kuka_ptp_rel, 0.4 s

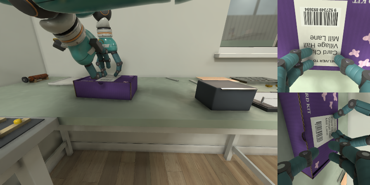R joints 117 -15 -73 66 29 -85 86, 440 354 918, 75 30 -59, 55 22 81, 16, tips 0 -17 146, 12 16 146, -12 16 147. L joints 88 90 -61 93 93 -83 -42, 538 425 889, 10 2 -99, -38 93 -1, 36, tips 0 27 146, 12 -28 148, -12 -25 147. Torso joints 395. Base. Head 31 19. Camera 176 48 963, 81 49 -33, 52 -85 0

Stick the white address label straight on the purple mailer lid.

R: PTP_REL {A1 -1.70, A2 11.84, A3 7.18, A4 7.59, A5 10.32, A6 -2.25, A7 -10.59}
R: GRIP(16.2)
L: PTP_REL {A1 0.76, A2 2.32, A3 -0.29, A4 4.39, A5 0.87, A6 -0.64, A7 3.78}
L: GRIP(34.5)
L: SET_thumb({thumb_x 0.0, thumb_y -1.4, thumb_z -0.5})
L: SET_index({index_x 0.0, index_y 0.5, index_z -1.2})
SET_torso({t1 2.9})
SET_base({forward 0.2, left 0.1, turn_left 0.04})
